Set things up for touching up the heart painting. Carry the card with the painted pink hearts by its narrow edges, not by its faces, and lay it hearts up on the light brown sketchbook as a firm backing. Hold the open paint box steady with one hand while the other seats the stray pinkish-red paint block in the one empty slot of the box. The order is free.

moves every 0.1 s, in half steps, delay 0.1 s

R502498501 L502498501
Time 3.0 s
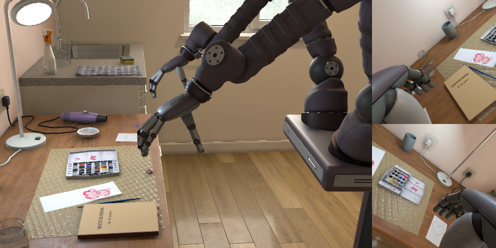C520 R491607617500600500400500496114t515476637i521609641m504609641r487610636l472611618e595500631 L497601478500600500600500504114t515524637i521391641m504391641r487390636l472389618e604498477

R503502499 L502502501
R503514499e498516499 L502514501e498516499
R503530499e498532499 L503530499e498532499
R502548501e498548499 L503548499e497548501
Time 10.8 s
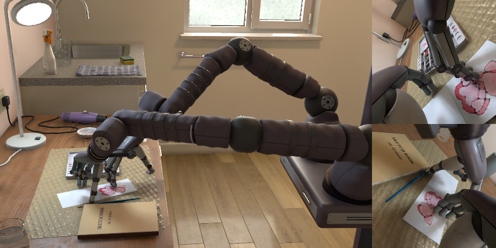C520 R462658548511599505413512453114t515476637i521609641m504609641r487610636l472611618e551562605 L429660527475596488547501412098t515515639i523402640m506401640r491468570l478468563e544597495

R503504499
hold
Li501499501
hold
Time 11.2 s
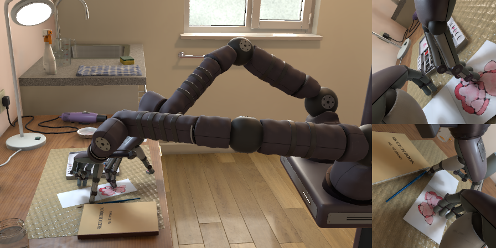C520 R462658548511599505413512453114t515476637i521609641m504609640r487610636l472611618e551562605 L429660527475596488547502412098t515515639i523401640m506401640r491468570l478468563e544597495

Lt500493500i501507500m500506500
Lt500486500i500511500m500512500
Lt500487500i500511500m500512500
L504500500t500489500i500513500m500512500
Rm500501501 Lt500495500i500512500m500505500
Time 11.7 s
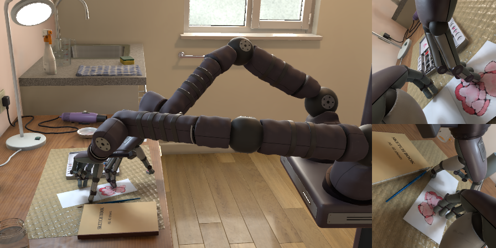C520 R462658548510599505413512453114t515476637i521609641m504609640r487610636l472611618e551562605 L429660527475596489547502412077t515502639i523408640m506412641r491468570l478468563e544597495

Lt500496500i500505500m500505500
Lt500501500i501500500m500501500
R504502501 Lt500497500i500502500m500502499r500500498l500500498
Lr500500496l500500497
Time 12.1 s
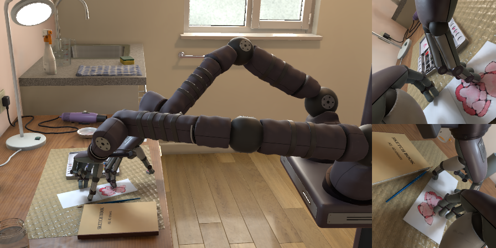C520 R462658548510599505413511453114t515475637i521609641m504609641r487610636l472611618e551562605 L429660527475596489547502412065t515497639i523415640m506419641r491468570l478468563e544597495

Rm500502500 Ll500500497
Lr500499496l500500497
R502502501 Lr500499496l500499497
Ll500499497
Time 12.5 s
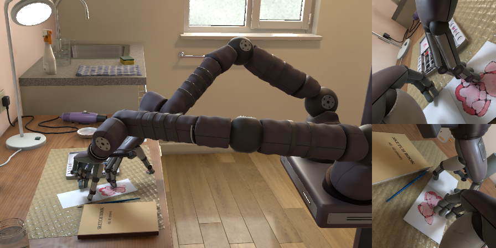C520 R462658548510599505413511453114t515475637i521609641m504610641r487610636l472611618e551562605 L429660527475596489547502412062t515495639i523415640m506420640r491467565l478468559e544597495

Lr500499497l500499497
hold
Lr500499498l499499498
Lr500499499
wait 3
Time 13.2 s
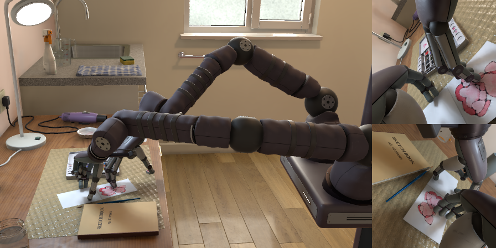C520 R462658548510599505413511453114t515475637i521609641m504610640r487610636l472611618e551562605 L429660527475596488547502412062t515494639i523415641m506420640r491465560l477466554e544597495

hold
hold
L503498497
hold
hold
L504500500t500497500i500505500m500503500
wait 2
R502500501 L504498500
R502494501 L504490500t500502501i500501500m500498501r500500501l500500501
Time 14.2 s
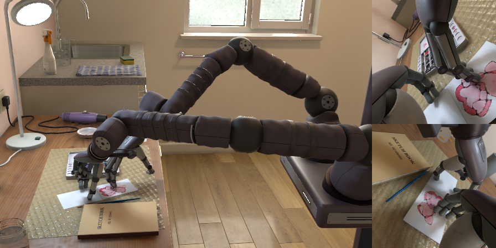C520 R462658548510599505413511453114t515475637i521609641m504610640r487610636l472611618e551562605 L429660527475596488547502412057t515492640i523417641m506422640r491465560l477466554e544597495

R504484501 L504480500t500511501i501494500m500489501r500502505l501501504
R504478501 L506472502t500520500i501486500m500481501r500501507l501501506
R507472503m500499500 L509468504t500520499i500485500m500482500r500501507l500501506
R514478508 L515472506r500501505l500501505
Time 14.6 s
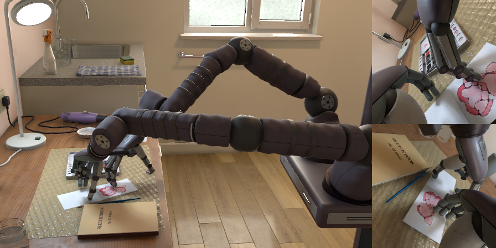C520 R463656548511599505413512453114t515475637i521609641m504611641r487610636l472611618e551562606 L429658527475596488547501412076t515502641i524411641m506412641r491467565l478467558e544595495

R522486511502498501500 L522480509501498498500
R531494515 L532490513i500499500l500501501
R536498517 L537496515501498496500
R541500521e517478522 L541498516
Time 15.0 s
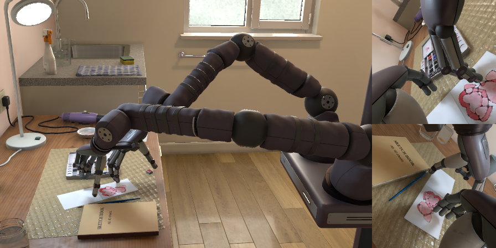C520 R465654549511599506413512452114t515476637i521609641m504610641r487610636l472611618e554558607 L432654528476596488548501412098t515515639i523401641m506401641r491468570l478468563e545590490

R539500520500498500500e517480522 L541500516503498497500
R536502519 L537500515
R529500514 L532500513
R520500510 L520500508501498498500
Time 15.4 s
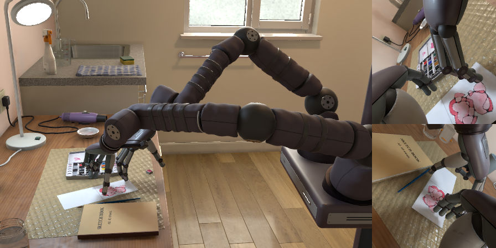C520 R472654553510599506413512452114t515476637i521609641m504610641r487610636l472611618e557554610 L439654531477597489548501413098t515515639i523401641m506401641r491468570l478468563e548584484

hold
hold
hold
hold
